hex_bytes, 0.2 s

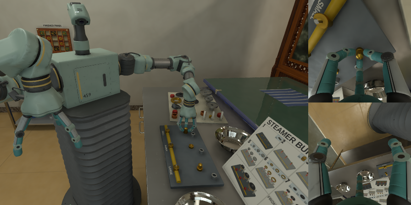R -274 324 410, 0 100 0, 72 0 69, 142, tips 0 -82 147, 71 41 147, -71 41 147. L 194 592 853, 0 100 0, 15 0 99, 23, tips 0 19 146, 17 -10 146, -17 -10 146. Base. Camera 641, 1 45 89, 100 -2 0

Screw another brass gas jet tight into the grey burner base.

800800800800800800000800800800800800800800800800800800800800800800E568007E68007E680E80081A80D800800800800
